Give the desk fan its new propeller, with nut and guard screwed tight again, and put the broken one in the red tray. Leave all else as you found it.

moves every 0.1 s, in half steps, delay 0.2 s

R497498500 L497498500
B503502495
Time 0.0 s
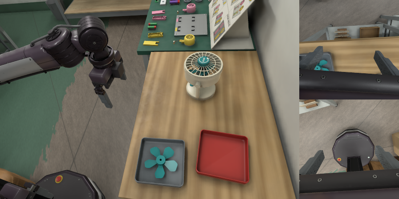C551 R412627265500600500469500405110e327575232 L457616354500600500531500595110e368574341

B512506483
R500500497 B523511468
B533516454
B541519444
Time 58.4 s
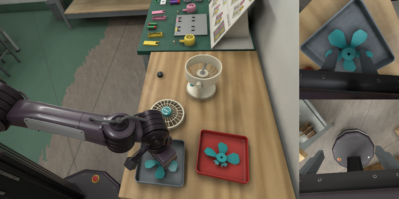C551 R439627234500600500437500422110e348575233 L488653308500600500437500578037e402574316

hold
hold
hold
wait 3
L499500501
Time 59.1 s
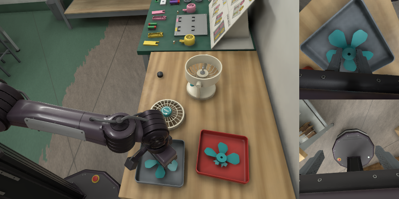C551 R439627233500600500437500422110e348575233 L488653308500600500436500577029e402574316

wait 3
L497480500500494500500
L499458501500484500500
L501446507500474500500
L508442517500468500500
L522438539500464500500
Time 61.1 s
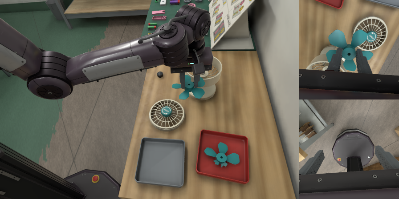C551 R439627234500600500437500422110e348575233 L518617356500600500400500500029e434571333

L545500578501466499500
L533508559501472499500
L520510539501480499500
L508508517
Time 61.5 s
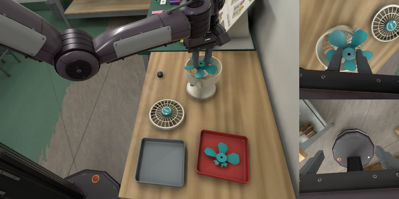C551 R439627234500600500437500422110e348575233 L530615376499600500404499472029e451562338

L500500503501498499500
hold
hold
hold
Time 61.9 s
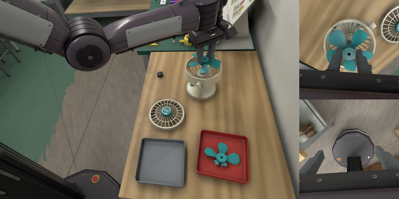C551 R439627234500600500437500422110e348575233 L533617381500600500407500463029e456558339

hold
L497500500
L496504498
L496508498499500499500
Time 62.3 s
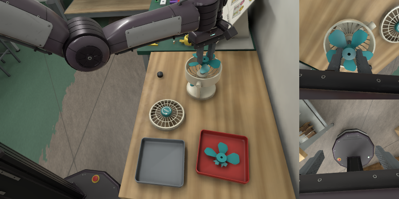C551 R439627234500600500437500422110e348575233 L533617381500600500407500463029e456558339

L496510498
L496508498
L496508498
L496508498
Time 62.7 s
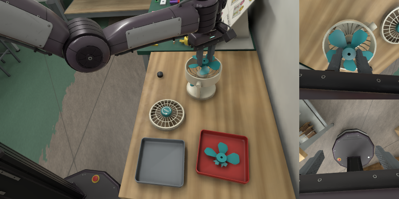C551 R439627233500600500437500422110e348575233 L533620381500600500407500463029e456558338

L496508498
L496510498
L496516498
L497520500
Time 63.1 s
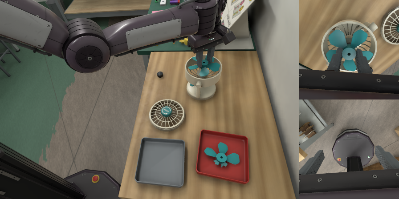C551 R438627233500600500437500422110e348575233 L533621381500600500407500463029e457558338

L500512500
L496506498
L496506498
L496506498
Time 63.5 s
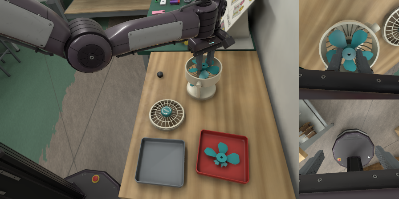C551 R439627234500600500437500422110e348575233 L533625381499600500407499463029e457557337

L497508500
L497510500
L497508500
L497506500
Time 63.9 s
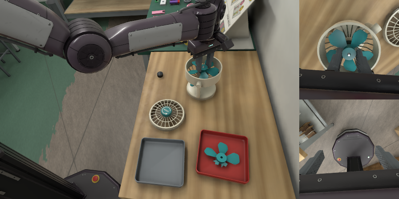C551 R438627234500600500437500422110e348575233 L533627381500600500407500464029e458557337

hold
L496500498
hold
hold
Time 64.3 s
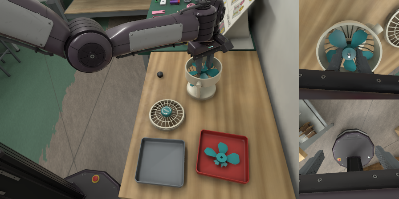C551 R438627233500600500437500422110e348575233 L533628381500600500407500463029e458557337

L496500498500500500518
hold
hold
hold
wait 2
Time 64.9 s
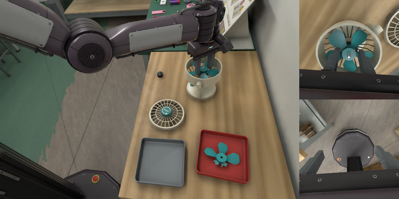C551 R439627233500600500437500422110e348575233 L533628381500600500407500463046e458557337

L497492500
L497476500500496500500
L494460503500492500494
L486452508500490500500
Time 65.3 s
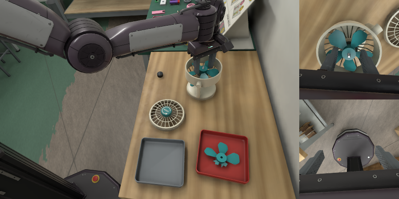C551 R439627234500600500437500422110e348575233 L533627381500600500407500463047e458557337

L471454516500488500500
L449462530500486500500
L429474544500486500500
L416490553500486500500
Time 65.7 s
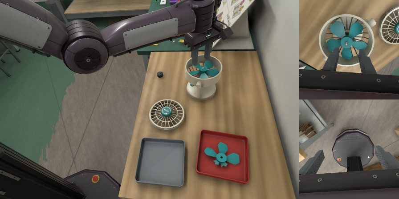C551 R439627233500600500437500422110e348575233 L529618384500600500411500455041e455559339

L411508557500486500500
L414526555500488500500
L420544549499488501500
L427560545501486501500
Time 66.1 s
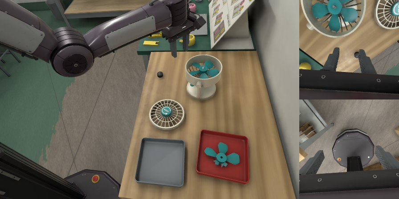C551 R438627234500600500437500422110e348575233 L511618396501600500416501446041e443564343

L438570538501486501500
L451574529500486500500
L465568521500488500500
L477556513501492501500
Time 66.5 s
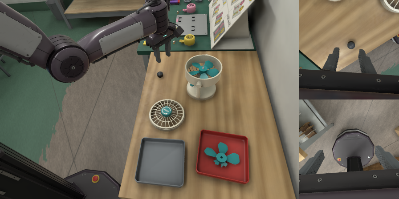C551 R439627233500600500437500422110e348575233 L496632405500600499422500437041e439567341

L487536507503494500500
L493514504
hold
hold
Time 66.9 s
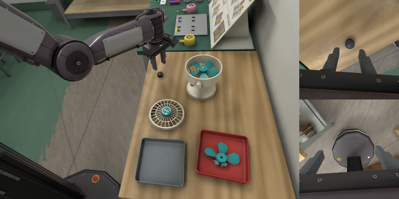C551 R439627234500600500437500422110e348575233 L492643408500600500426500433041e442566340

hold
L496516498500494500500
L496536498500488500500
L497544497500484500500
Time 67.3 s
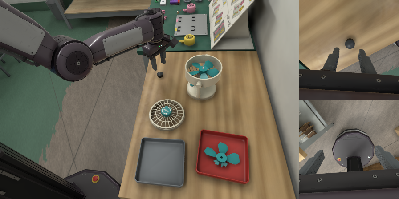C551 R439627233500600500437500422110e348575233 L492643408500600500426500432041e442566340

L499544499500482500500
L499538499500484500500
L497528497500486497500
L496514498
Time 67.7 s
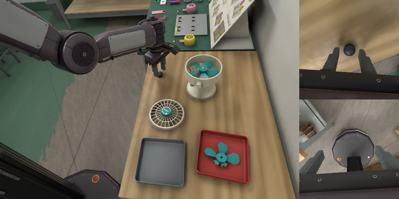C551 R439627234500600500437500422110e348575233 L492654408499600500436499424041e446563342

hold
hold
L497496500500500500460
hold
L497498500
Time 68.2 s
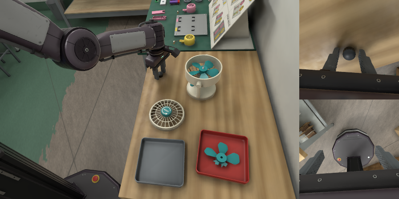C551 R439627233500600500437500422110e348575233 L492657408501600500439500421041e447562343

hold
hold
hold
hold
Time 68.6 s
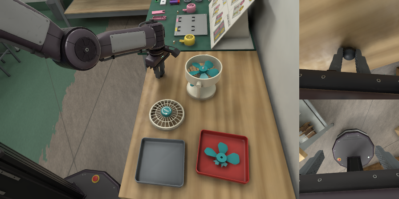C551 R439627233500600500437500422110e348575233 L492657408501600500439500421025e447562343

hold
L497480500500488500500
L499460499500476500500
L502436496500464500500
L505418493499452501500
L515406489499448501500
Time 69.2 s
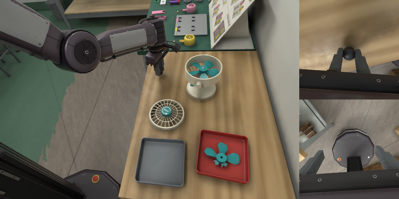C551 R439627234500600500437500422110e348575233 L492651408501600500450500414025e448563341

L526402481499448501500e507492510
L542408472499448501500e505490520
L554420464499448501500e507486526
L565436456500448500500e516482520
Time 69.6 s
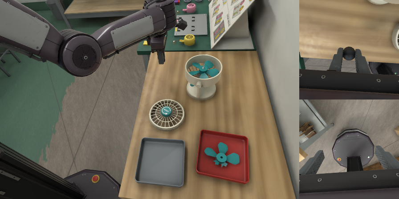C551 R439627233500600500437500422110e348575233 L497631405501600500487500401025e449563340

L574450451500448500500e528478510
L580468445499448501500e541474492
L582484444499448499500e553470475
L577498448500448497500e558466466
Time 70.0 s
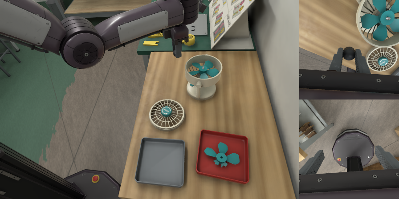C551 R439627234500600500437500422110e348575233 L513618394500600500527500404025e452559344

L567506455501450499500e558458466
L548508467501458499500e548460475
L529510479500470497500
L512506489499486499500
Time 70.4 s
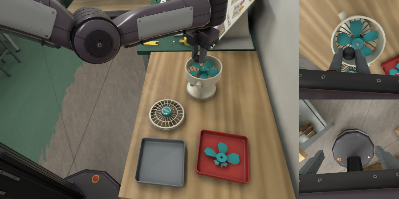C551 R439627233500600500437500422110e348575233 L529619383500600500561500421025e463552337

L500498497500496500500
hold
hold
hold
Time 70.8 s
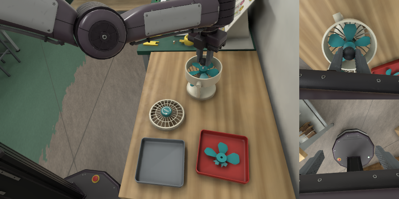C551 R439627234500600500437500422110e347575233 L532620382500600500569500428025e468548335

hold
L496498498
L494496497
hold
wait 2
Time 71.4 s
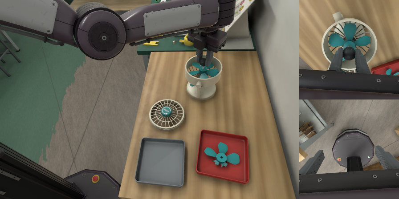C551 R439627234500600500437500422110e348575233 L532620381500600500569500428025e467548335

L497508500
L499516501
L499516499
L499514499
L496514498
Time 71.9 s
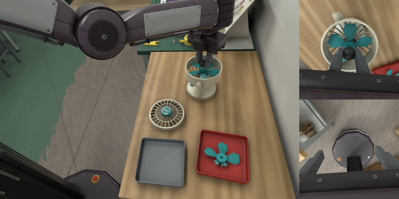C551 R439627233500600500437500422110e348575233 L532622381500600500569500428025e468548335

L496510498500506497500
L496506498500532497500
L496504498500564500500
L496504498500592500500
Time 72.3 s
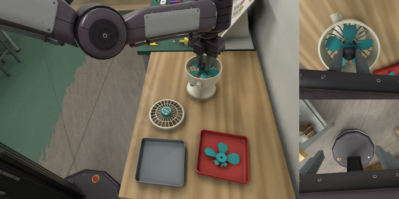C551 R439627234500600500437500422110e348575233 L533625381500600500568500426025e467548335

L496504498500608500500
L494506497501614501500e464530508
L494506497500614500500
L494506497500614500500
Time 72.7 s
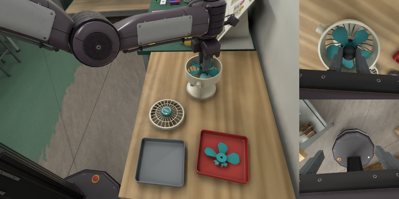C551 R438627233500600500437500422110e348575233 L533626381501600500510500401025e463553336

L496506496500616500500
L494506497500616500500
L494506497500616500500
L494506497500616500500
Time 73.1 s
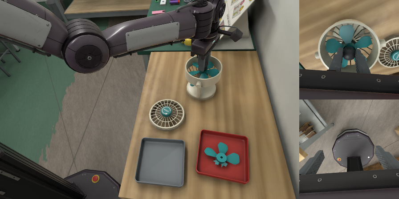C551 R438627234500600500437500422110e348575233 L533626381500600500430500428025e456558338

L493506495500616500500
L493506495500616500500
L493506495500614500500
L493506495500614500500
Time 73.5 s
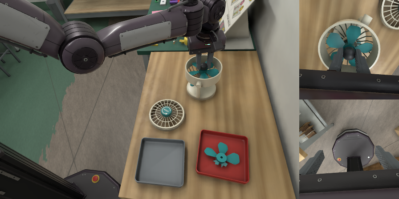C551 R439627234500600500437500422110e348575233 L532626381500600500400500508025e452560340

L493506498500616500500
L493506498500616500500
L493506498501616501500e506482533
L493506498501614501500
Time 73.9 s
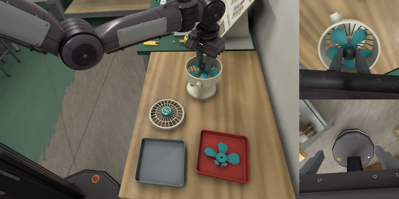C551 R439627233500600500437500422110e348575233 L533626381501600500442501582025e451560344

L493506498501614501500
L493506498501616501500
L493506498501616501500
L493504498501616501500
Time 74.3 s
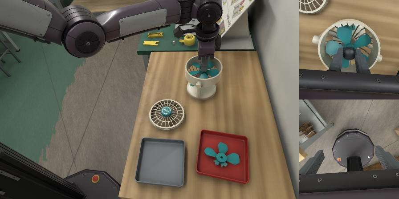C551 R438627234500600500437500422110e348575233 L533626381501600500526500597025e453556350

L493504498500614500500
L493504498500614500500
L494504500501616499500
L494504500501616499500
